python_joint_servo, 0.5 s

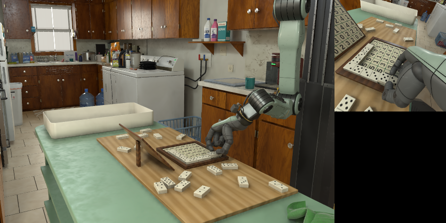R joints -41 -16 122 -41 -99 112, 417 97 35, 36 16 -92, 30 -95 -5, 11, tips 22 35 129, 24 75 131, 8 54 76, -14 52 68. Torso joints 722. Camera 816 1125 446, -20 -95 -22, -98 21 0
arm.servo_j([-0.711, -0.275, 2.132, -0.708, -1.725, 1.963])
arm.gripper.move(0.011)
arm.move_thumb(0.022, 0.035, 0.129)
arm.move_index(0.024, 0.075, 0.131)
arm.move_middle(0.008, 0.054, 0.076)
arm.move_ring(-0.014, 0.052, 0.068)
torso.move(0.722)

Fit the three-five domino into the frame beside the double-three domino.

arm.servo_j([-0.720, -0.275, 2.119, -0.708, -1.719, 1.978])
arm.gripper.move(0.009)
arm.move_index(0.024, 0.075, 0.130)
